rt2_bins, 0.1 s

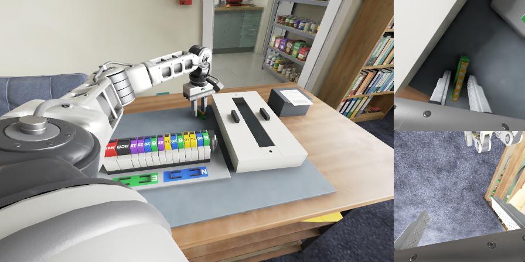R 298 -358 300, 0 0 -100, 0 100 0, 110. L 484 492 27, 0 0 -100, -99 14 0, 30. Base. Head 49 40. Camera 96 64 412, 51 58 -64, 75 -66 0

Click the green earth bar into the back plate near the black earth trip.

0 128 128 128 128 128 128 0 128 128 128 129 127 128 185 128 128 128 128 128
